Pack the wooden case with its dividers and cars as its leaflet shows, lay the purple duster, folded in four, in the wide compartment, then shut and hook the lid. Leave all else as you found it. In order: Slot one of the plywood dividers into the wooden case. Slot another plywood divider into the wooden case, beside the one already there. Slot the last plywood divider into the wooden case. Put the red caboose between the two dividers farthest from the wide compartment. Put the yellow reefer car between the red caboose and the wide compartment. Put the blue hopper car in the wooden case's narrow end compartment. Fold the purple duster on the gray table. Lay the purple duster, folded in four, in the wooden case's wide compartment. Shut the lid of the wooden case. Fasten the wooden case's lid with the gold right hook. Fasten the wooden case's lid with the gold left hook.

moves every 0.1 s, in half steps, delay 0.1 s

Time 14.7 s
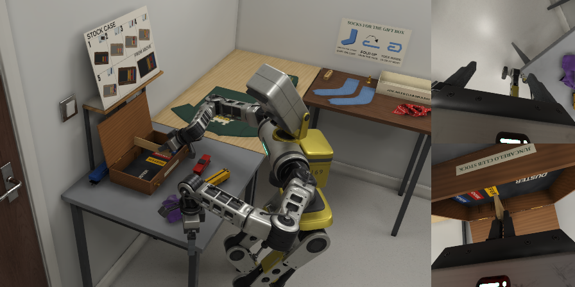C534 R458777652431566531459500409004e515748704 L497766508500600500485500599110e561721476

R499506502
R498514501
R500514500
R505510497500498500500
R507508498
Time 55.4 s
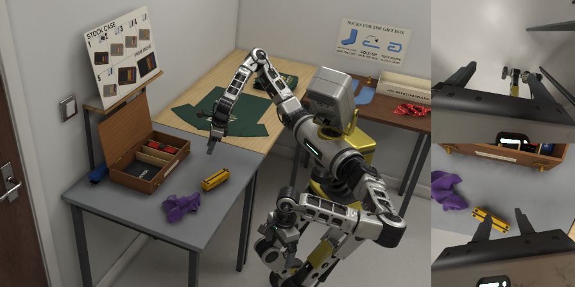C534 R508768637475597500497500600050e549689695 L570765495500600500457500590110e642721483

R501500498 B520501565
R501500498 B522501571
B522502573
B522502572
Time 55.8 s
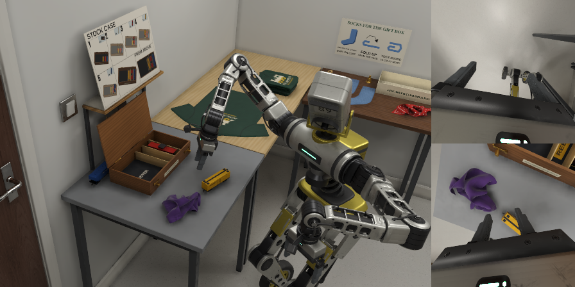C534 R497768601476597494474500597050e526689670 L590766479500600500437500578110e661721484

L502500501 B521502569
B519501563
B516501554
B513501544
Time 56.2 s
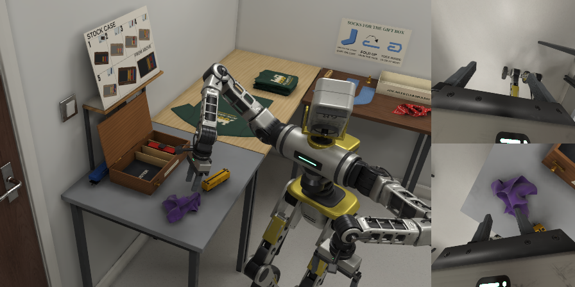C534 R494768574477597490458499591050e509689644 L608766469500600500424500565110e679721487

B510500532
R499500502 L498500499 B506500518
B502500505
L498500501 B501500495
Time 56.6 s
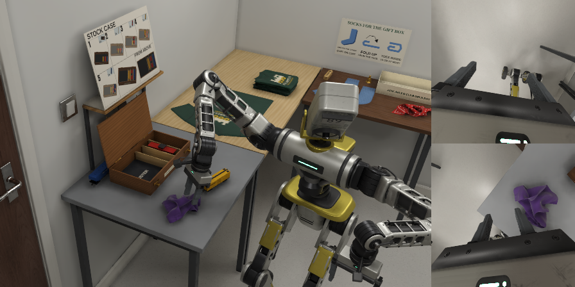C534 R495768561478597488450499587050e505689635 L616766466500600500419500559110e684721489

R499500502 B502500487
L498500499 B503500481
R500500500 B505500475
B507500468
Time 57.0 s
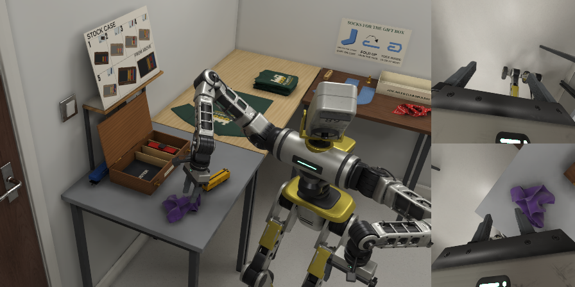C534 R492768567478597489455500589050e506689640 L608766465500600500422500563110e677721484

R499500502 L498500499 B508499462
B508499456
B509500450
B511500445
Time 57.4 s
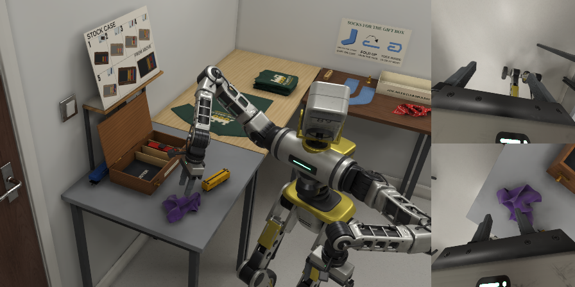C534 R487768579477597492465500594050e511689652 L591765465500600500430500571110e658721474

L498500499 B512499440
B513499435
R499500502 B513499431
B514499428
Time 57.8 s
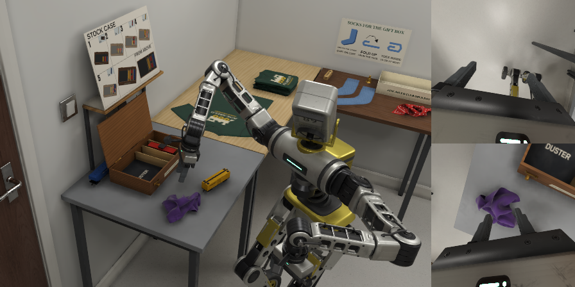C534 R482768600475597496484500599050e519689667 L562765468500600500445500583110e629721464

B515499425
B515499422
B515499420
B515499418
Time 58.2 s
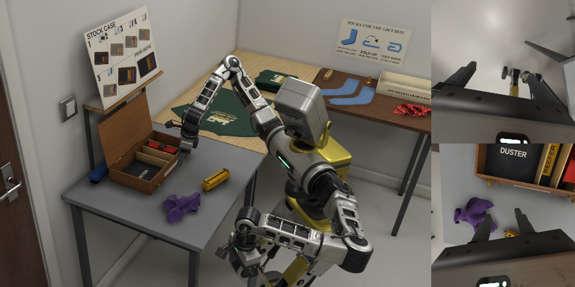C534 R482768626475597502507500600050e534689683 L528766479500600500466500594110e592721460

B516499417
B516499417
B516499418
B516499418
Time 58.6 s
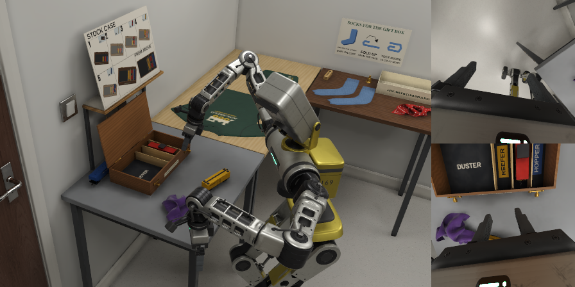C534 R488768653477597508532500595050e553689696 L496766499500600500491500600110e553721465

B516498419
B515498422
B515499425
B514500427
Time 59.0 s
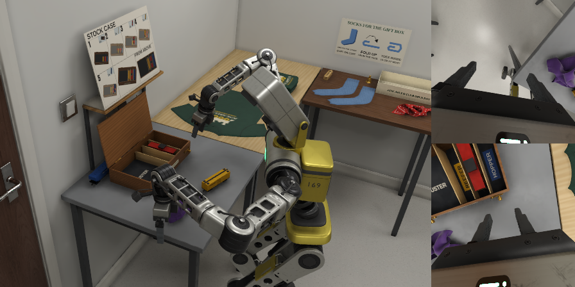C534 R501768678479597514555500584050e574689703 L471765527500600500515500599110e518721479

R500500500 B513499430
B512499434
B512499439
B511500444
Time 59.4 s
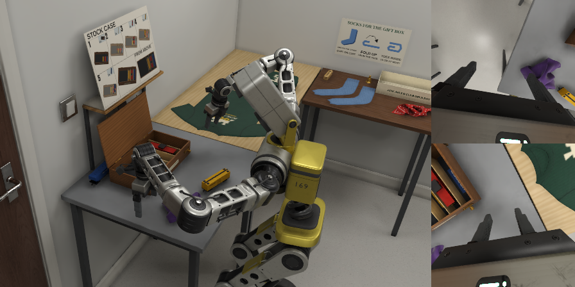C534 R516768696483597518571500570050e593689705 L455765554500600500536500593110e492721497

B510500450
B509500455
R498500499 L501500498 B508499461
B506499467
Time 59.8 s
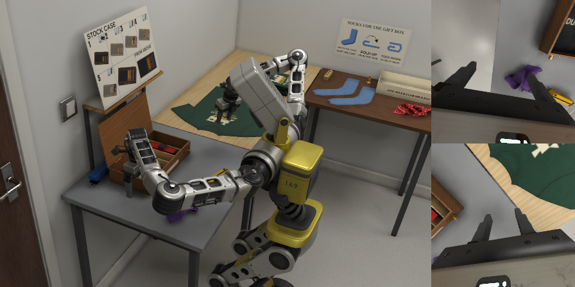C534 R529768706486597520581500559050e605689704 L447765575500600500550500587110e476721512

B505500474
B504500480
B502500487
R498500499 L501500498 B501500494
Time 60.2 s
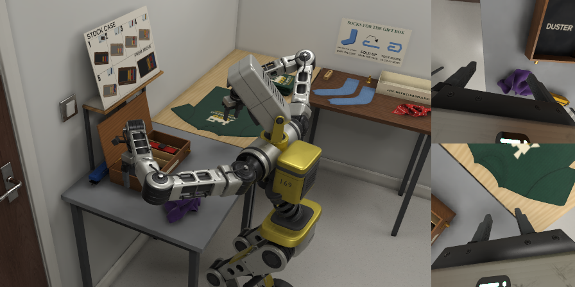C534 R536768711487597521585500553050e611689703 L445766586500600500556500583110e470721520

hold
hold
hold
hold
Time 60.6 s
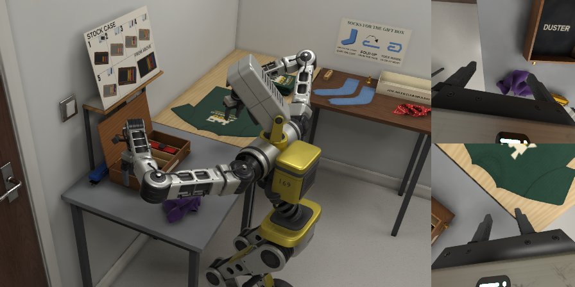C534 R536768711487597521585500552050e610689703 L445765587500600500556500583110e469721520

hold
R501500502
R505498505499502502500
R508496508499504504500
R511496511497504503500
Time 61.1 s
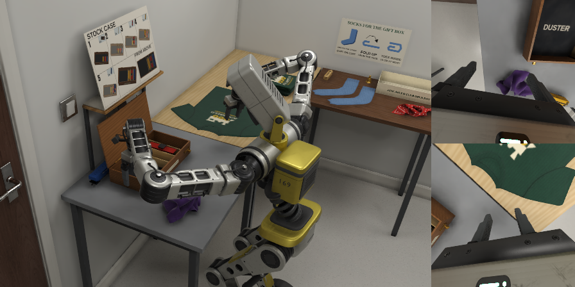C534 R537767712486597521586501551050e612690703 L445766587500600500556500583110e469721520

R517498515497504505500e529512499
R520498518496506507500e535514499
R521498516494506509500e541520501
R521500516494506509500
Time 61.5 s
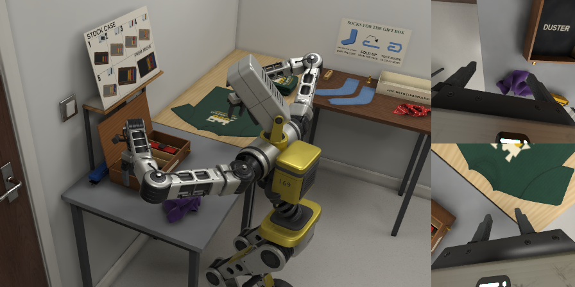C534 R541767715482597518588507547050e620693703 L445765587500600500556500583110e469721520

R521504514493506511500
R522506512491504512500
R517510507488502513500e547548504
R511516499486500515500
